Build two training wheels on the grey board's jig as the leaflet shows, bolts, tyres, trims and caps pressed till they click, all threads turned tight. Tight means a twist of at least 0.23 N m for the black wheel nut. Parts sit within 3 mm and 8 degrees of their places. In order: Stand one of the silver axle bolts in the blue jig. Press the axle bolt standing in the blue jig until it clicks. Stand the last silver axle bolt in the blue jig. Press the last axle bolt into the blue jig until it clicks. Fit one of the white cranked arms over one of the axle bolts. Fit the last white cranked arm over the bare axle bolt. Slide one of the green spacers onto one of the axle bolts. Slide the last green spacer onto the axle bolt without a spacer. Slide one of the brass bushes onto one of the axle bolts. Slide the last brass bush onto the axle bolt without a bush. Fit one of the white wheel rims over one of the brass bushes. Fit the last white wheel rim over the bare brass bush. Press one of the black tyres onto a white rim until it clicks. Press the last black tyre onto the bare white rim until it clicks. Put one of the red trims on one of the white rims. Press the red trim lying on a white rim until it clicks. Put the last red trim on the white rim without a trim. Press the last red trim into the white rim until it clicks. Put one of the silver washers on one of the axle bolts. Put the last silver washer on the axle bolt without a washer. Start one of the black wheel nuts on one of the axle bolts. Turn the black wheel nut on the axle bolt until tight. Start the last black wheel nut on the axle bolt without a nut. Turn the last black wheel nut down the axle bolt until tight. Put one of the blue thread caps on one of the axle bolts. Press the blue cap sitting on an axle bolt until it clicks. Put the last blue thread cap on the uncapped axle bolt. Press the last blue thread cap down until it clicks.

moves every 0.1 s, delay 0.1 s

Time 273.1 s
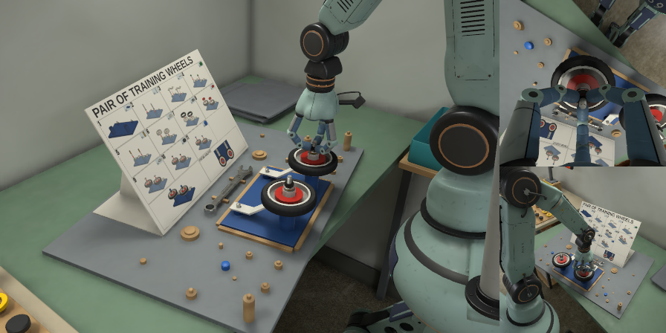C532 R537628471500600500446500416013t500486632i513507632m488507632e578499432

R500499500500555500500t500507496
R500499500500555500500
R500499500500554501500
R500499500500554501500
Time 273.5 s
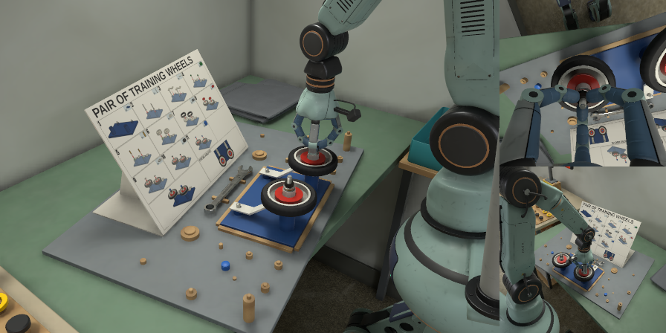C532 R537628471500600500402500481012t500486632i513507632m488506632e578499432

R500499500499554500500
R499499500499554500500
R499499500500555500500
R499499500500555500500
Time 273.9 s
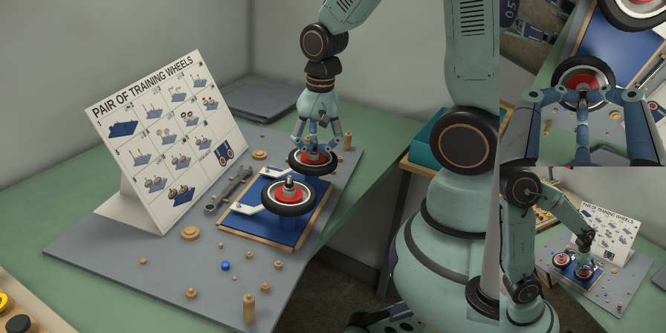C532 R537628471500600500419500558012t500486632i512507632m488506632e578499432

R499499500500554500500
R499499500500554500500
R499499500500554500500
R500499500500555500500
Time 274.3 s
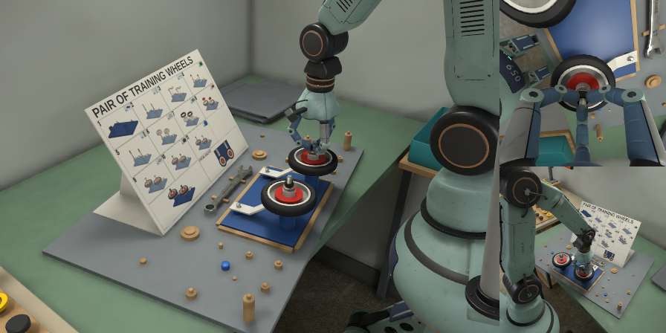C532 R537628471500600500486501599012t500486632i512507632m487506632e577499432

R500499501501554500500
R499499501501555500500
R499499500500555501500
R500499500500554501500
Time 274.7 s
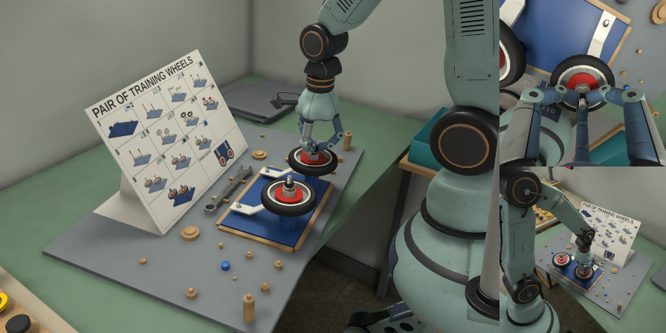C532 R537628471500600500562500578012t500486632i512507632m487506632e577499432

R500499501500553500500
R500499500500555500500
R500499500500554500500
R500499500500554500500
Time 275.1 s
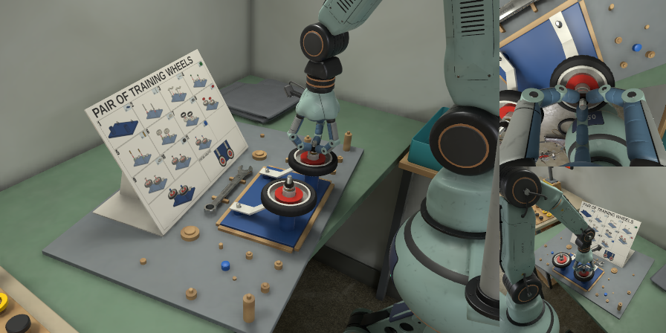C532 R537628471500600500600500508012t500486632i512507632m487506632e578499432

R500499500500550500500t500505496i493496495m507497496
R500499500500532500500t500502499i497499499m502499499
R500499500500512500500t500499500i501500500m499500500
Rt500497500i502501500m497501500
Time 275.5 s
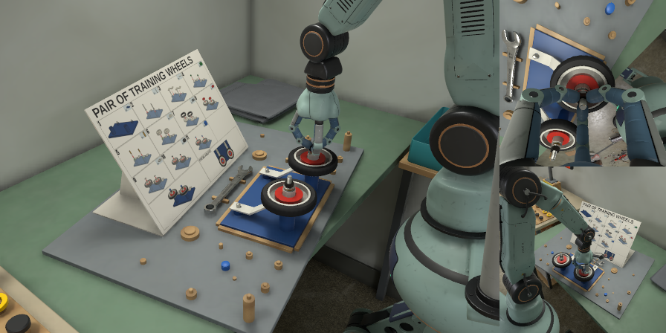C532 R537628471500600500583500445013t500486632i512508633m487507633e578499432

R500499500t500495499i503502499m496502499
hold
Rt500498500
R500500500500496500500i501500500
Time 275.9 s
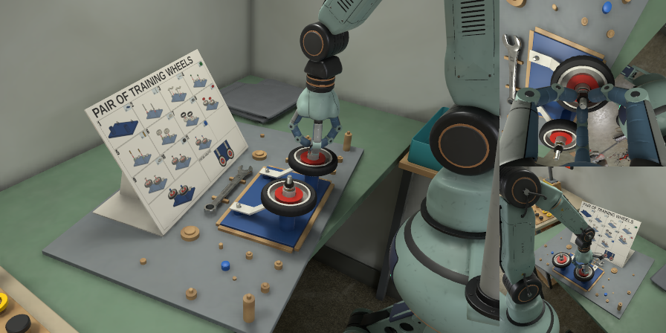C532 R537628471500600500582500443021t500481632i515509632m484509632e578499432

R500500500500477500500m500501501
R500500500500458500500
R500500500500449500500
R500500500500447500500
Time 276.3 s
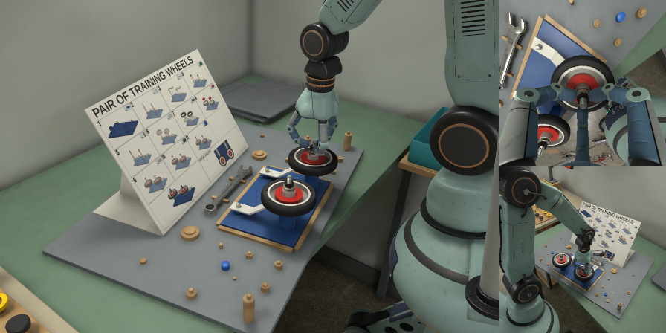C532 R537628471500600500596500473023t500481632i516509632m483510633e578499432

R500500500500446500500
R500500500500445499500
R500500500500446499500
R500500500500446500500
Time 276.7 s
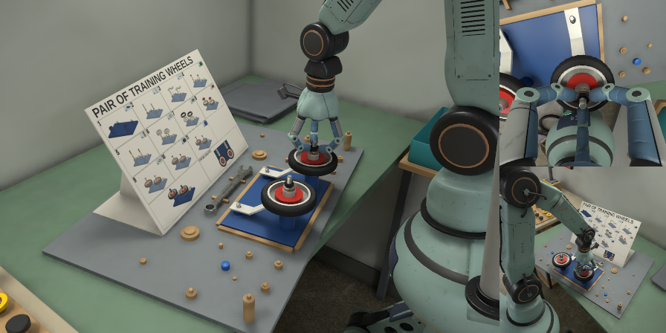C532 R537628471500600500586500551023t500481632i516509632m483510633e578499432

R500500500500446500500
R500500500500446500500
R500500500500447500500
R500500501500447500500
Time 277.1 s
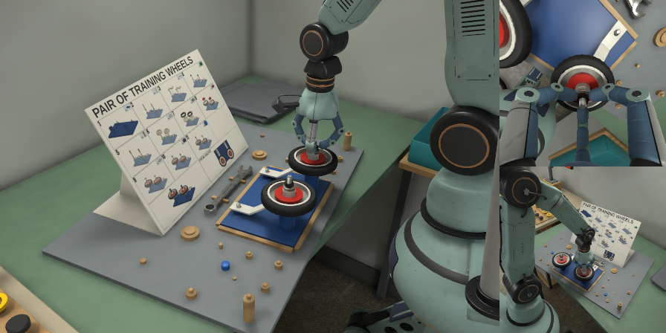C532 R537628471500600500522500598023t500481632i516509632m483510633e578499432

R500500500500446500500
R500500500500446500500
R500500500500447500500
R500500500500446499500
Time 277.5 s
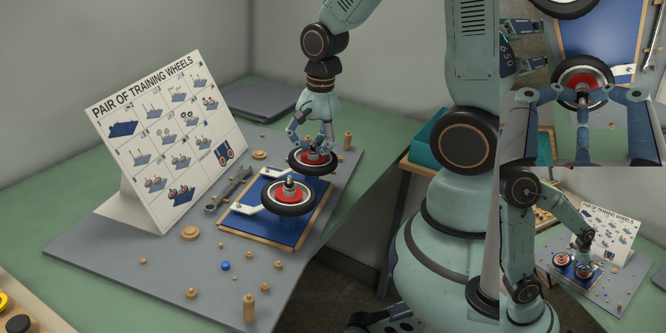C532 R537628471500600500446500584023t500481632i516509632m483510633e578499432

R500500500500447499500
R500500500500447500500
R500500500500446500500
R500500500500446500500
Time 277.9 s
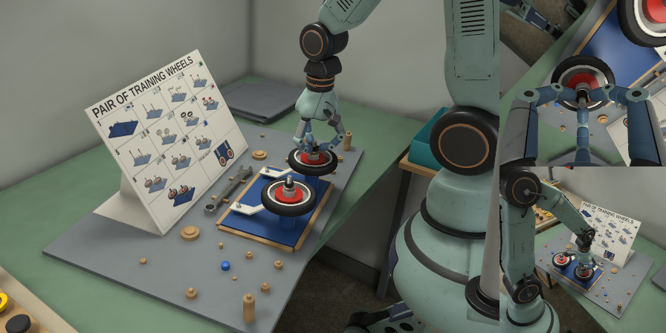C532 R537628471500600500402500519023t500481632i516509632m483510633e578499432

R500500500500446500500
R500500500500446500500
R500500500500447500500
R500500500501446500500t500505501i496498501m505497500
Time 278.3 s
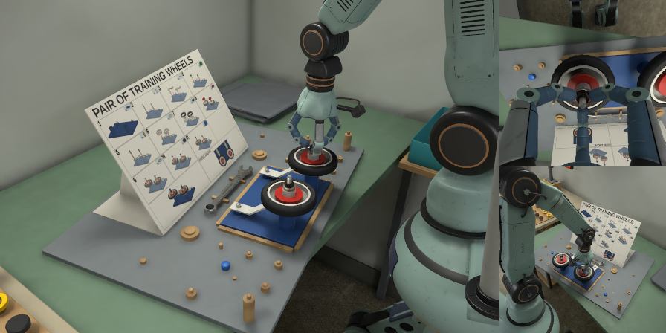C532 R537628471500600500419500442023t500481632i516509632m483510633e578499432

R500500500501446500500
R500500500500450500500t500505500i496498500m505497500
R500500500500469500500t500499499i501500499
R500500500500489500500t500502498i496497497m504498497
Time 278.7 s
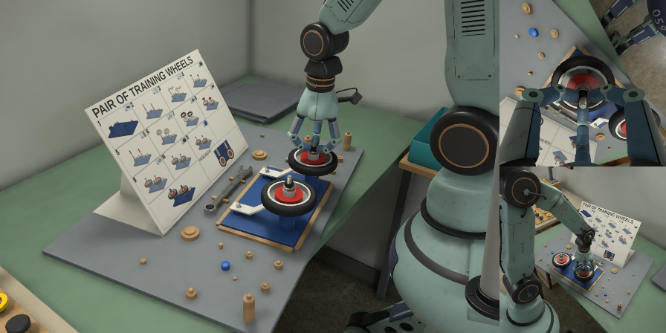C532 R537628471500600500484500401015t500485633i514508633m487508633e578499432

R500500500500498500500t500505496i492495494m507496494
Ri492495495
hold
R500500500500504500500m506497496
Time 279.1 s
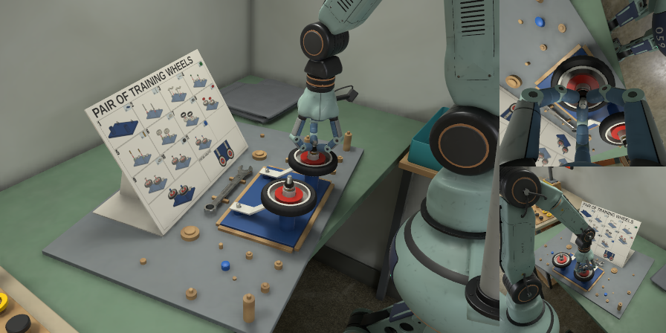C532 R537628471500600500494500400012t500486632i512507632m488506632e578499432

R500500500500523500500
R500500500500543500500
R500500500500552500500i493496495m507497495
R500500500500553500500t500505497i491495494m508496495
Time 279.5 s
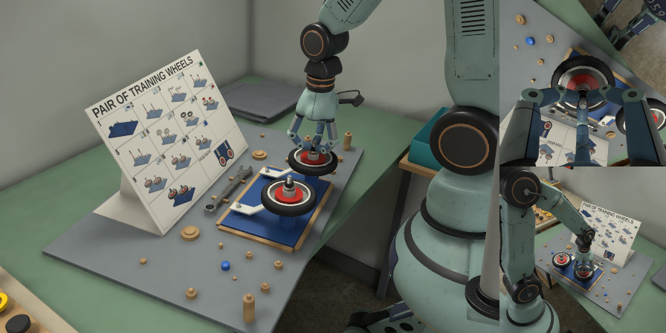C532 R537628471500600500453500412012t500486632i513507632m488506632e578499432

R500500500500554500500t500506497
R500500500500554500500
R500500500499554500500
R500500500499554501500
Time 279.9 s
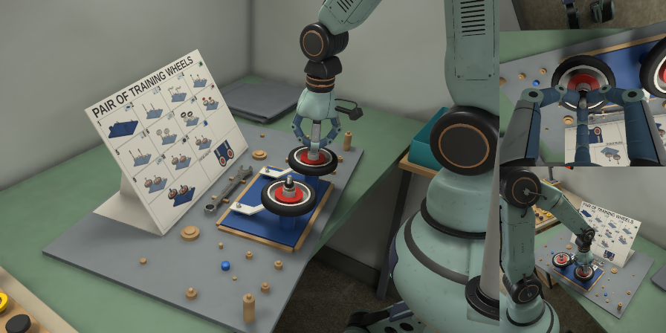C532 R537628471500600500404500473012t500486632i512507632m488506632e578499432

R499500500500554500500
R499500500500554500500
R499500500500554500500
R500500500500554500500
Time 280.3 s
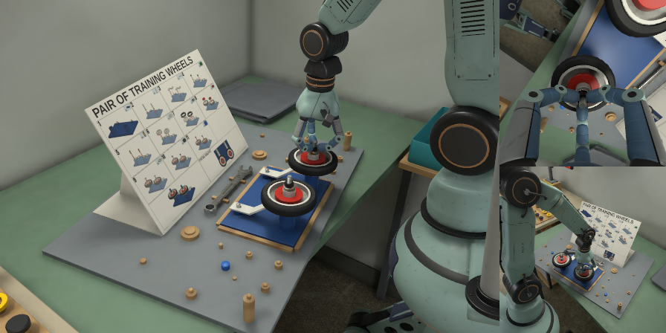C532 R537628471500600500414500551012t500486632i512507632m488506632e578499432

R499500500500554500500
R499500500500554500500
R499500500500554500500
R499500500500554500500
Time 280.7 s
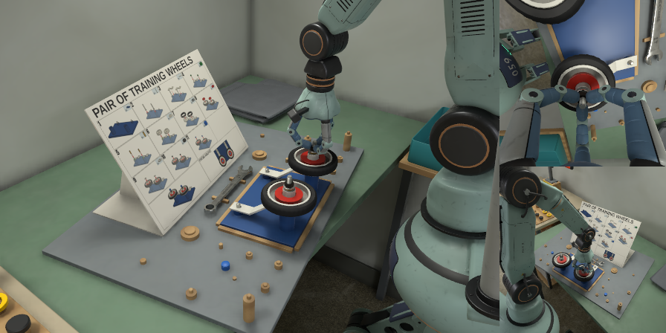C532 R537628471500600500477500597012t500486632i512507632m488506632e578499432

R500500500500555500500
R500500500501554500500
R499500500501553500500
R499500500500554501500
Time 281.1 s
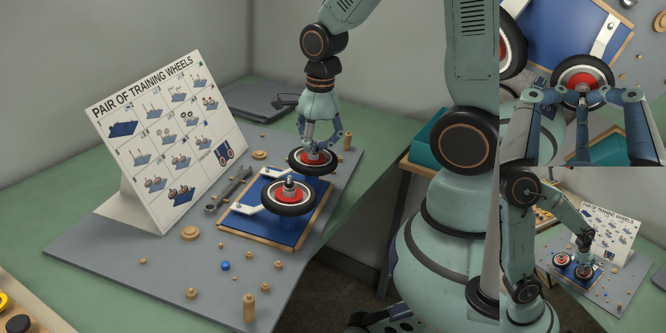C532 R537628471500600500555500583012t500486632i512507632m488506632e578499432

R499500501500554501500
R500500501500554500500
R500500500500554500500
R500500500500555500500
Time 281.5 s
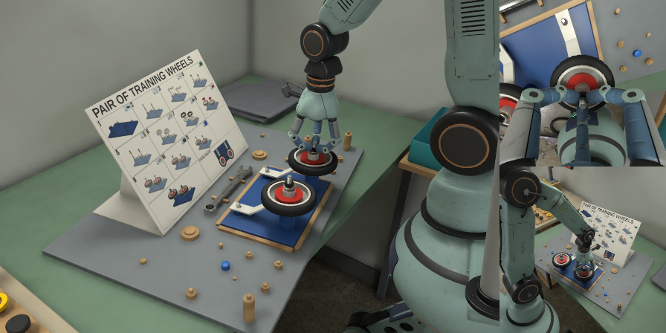C532 R537628471500600500598500518012t500486632i512507632m488506632e578499432

R500500500500554500500
R500500500500550500500t500505497i493496496m507497496
R500500500500532500500t500502499i498499499m502499499
Rt500499500i501500500m499500500
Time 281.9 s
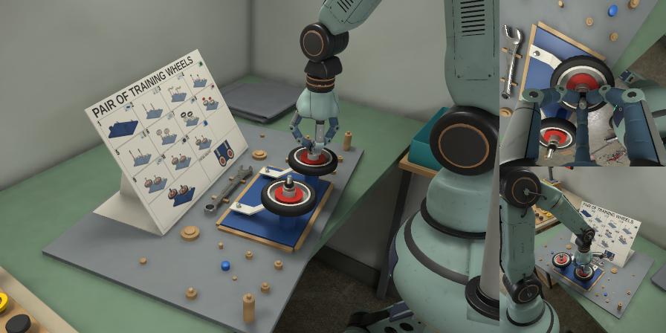C532 R537628471500600500585500447012t500486632i512508632m488506632e578499432

Rt500496500i503502500m497502500
Rt500495500i504502500m496502500
hold
hold
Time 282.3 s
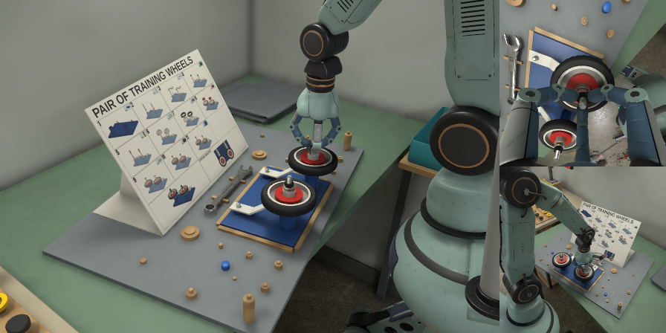C532 R537628471500600500582500443020t500482632i515509632m484508633e578499432

Rt500497500i503502500m497502500
hold
Rt500497501m498502500
hold
Rt500499500i501500500
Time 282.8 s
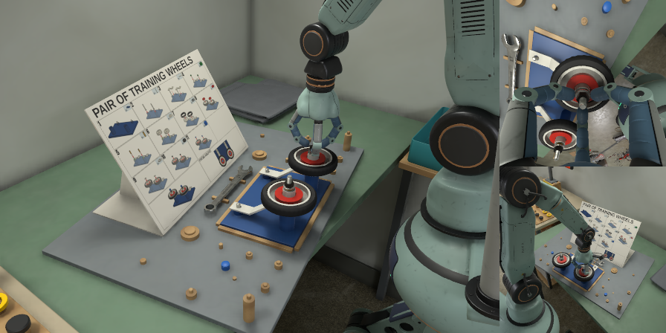C532 R537628471500600500583500444028t500478633i518511632m481511633e578499432

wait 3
R500500500500478500500
R500500500500455500500
R500500500500447500500
R500500500500446500500
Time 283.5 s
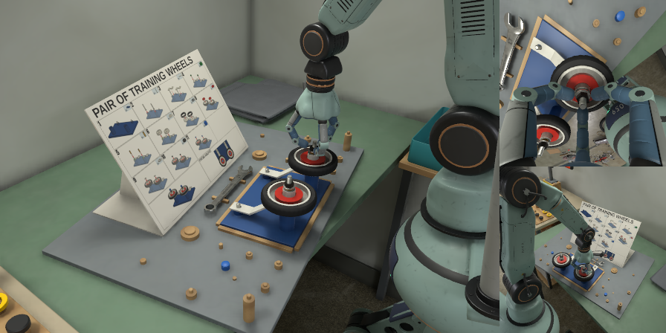C532 R537628471500600500596500473028t500478632i519511632m481511633e578499432

R500500501500446500500
R500500501500447500500
R500500500500446500500
R500500500500446500500
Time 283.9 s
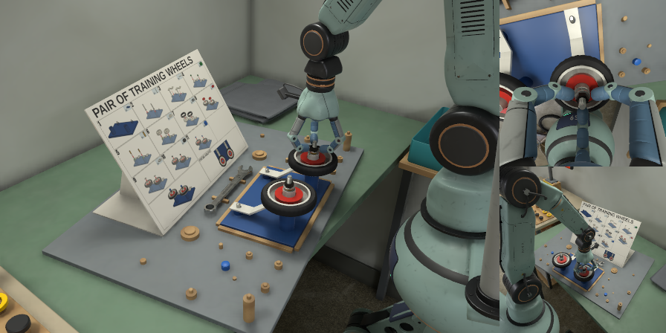C532 R537628471500600500586500551028t500478632i519511632m481511633e578499432

R500500500500447500500
R500500500500446500500
R500500500500445500500
R500500500500446500500
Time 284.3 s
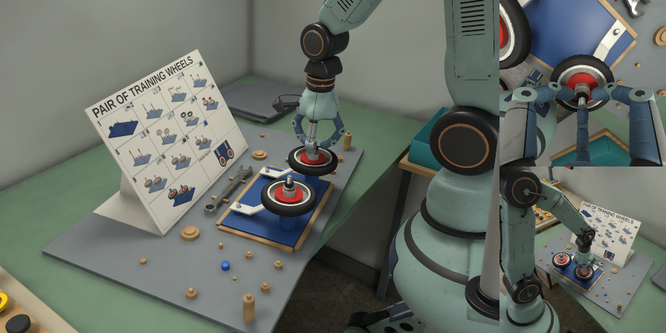C532 R537628471500600500523500597028t500478632i519511632m481511633e578499432

R499500500500446500500
R499500500500446499500
R500500500501446500500
R500500500500446500500
